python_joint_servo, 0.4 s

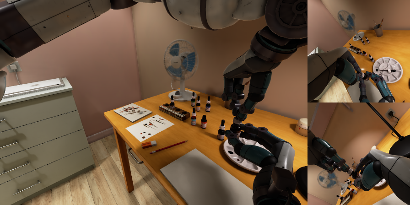R joints 40 48 -23 128 14 -19 121, 673 -110 154, 34 94 -4, 94 -34 1, 19, tips 21 36 153, 34 74 154, 8 75 154. L joints 149 6 -109 98 96 -103 151, 670 -103 221, -1 -3 -100, -42 -91 3, 0, tips 21 -46 153, 24 -70 154, 9 -56 79. Torso joints 317. Base. Camera 306 -256 410, 50 77 -40, 82 -57 -7
right.servo_j([0.692, 0.836, -0.405, 2.237, 0.237, -0.337, 2.113])
right.gripper.move(0.019)
right.move_thumb(0.021, 0.036, 0.153)
right.move_index(0.034, 0.074, 0.154)
right.move_middle(0.008, 0.075, 0.154)
left.servo_j([2.603, 0.101, -1.902, 1.718, 1.670, -1.790, 2.630])
left.gripper.move(0.000)
left.move_thumb(0.021, -0.046, 0.153)
left.move_index(0.024, -0.070, 0.154)
left.move_middle(0.009, -0.056, 0.079)
torso.move(0.317)
base.move(0.000, 0.000, 0.000)

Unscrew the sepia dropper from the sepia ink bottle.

right.servo_j([0.696, 0.839, -0.409, 2.239, 0.237, -0.344, 2.110])
right.gripper.move(0.003)
right.move_thumb(0.026, 0.067, 0.142)
right.move_index(0.030, 0.057, 0.147)
right.move_middle(0.008, 0.063, 0.149)
left.servo_j([2.617, 0.033, -1.958, 1.584, 1.879, -1.844, 2.863])
left.move_thumb(0.025, -0.062, 0.147)
left.move_index(0.026, -0.056, 0.149)
